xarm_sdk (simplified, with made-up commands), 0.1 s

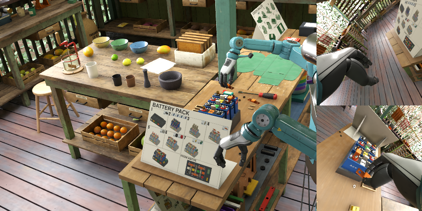R 521 -368 1056, 0 -1 -100, 57 82 -1, 16, tips 15 33 124, 21 63 125, 4 63 125. L 449 431 1195, 0 0 -100, -100 -1 0, 43, tips 15 -18 125, 21 -76 126, 5 -76 126. Base. Camera 372 1424 2036, 25 -82 -51, -97 -22 -12
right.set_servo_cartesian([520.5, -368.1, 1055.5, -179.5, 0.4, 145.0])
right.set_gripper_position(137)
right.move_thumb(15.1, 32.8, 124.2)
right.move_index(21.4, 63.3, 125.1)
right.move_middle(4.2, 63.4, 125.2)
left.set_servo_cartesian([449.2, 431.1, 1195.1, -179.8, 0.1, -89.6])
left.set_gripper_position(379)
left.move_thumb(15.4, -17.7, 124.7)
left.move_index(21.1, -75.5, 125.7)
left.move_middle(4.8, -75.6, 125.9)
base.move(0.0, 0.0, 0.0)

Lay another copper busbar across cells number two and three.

right.set_servo_cartesian([500.9, -329.6, 1093.5, -180.0, 0.0, 128.5])
right.set_gripper_position(7)
right.move_thumb(16.9, 52.4, 117.0)
right.move_index(20.2, 50.9, 120.6)
right.move_middle(4.4, 55.7, 122.3)
left.set_servo_cartesian([449.1, 431.3, 1195.3, -179.8, 0.1, -89.6])
left.move_thumb(15.3, -17.9, 124.8)
left.move_index(21.0, -75.6, 125.6)
base.move(0.1, -0.1, 0.0)
